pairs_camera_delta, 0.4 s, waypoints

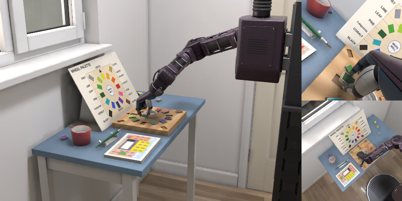R -29 63 1596, 1 95 31, -94 -10 34, 8, tips 13 25 104, 13 53 104, 5 37 53, -9 36 47, -18 35 43. Base. Camera 623, -1 -95 -31

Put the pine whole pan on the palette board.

position x=-3 y=+15 z=-2 rotation rx=-0.1 ry=+1.4 rz=+0.4 grip=-8 thumb thumb_x=+0 thumb_y=+11 thumb_z=-3 index index_x=+1 index_y=-9 index_z=-3 ring ring_x=+0 ring_y=+0 ring_z=+0 little little_x=+0 little_y=+0 little_z=+0 | base forward=+0 left=+0 turn_left=+0.0
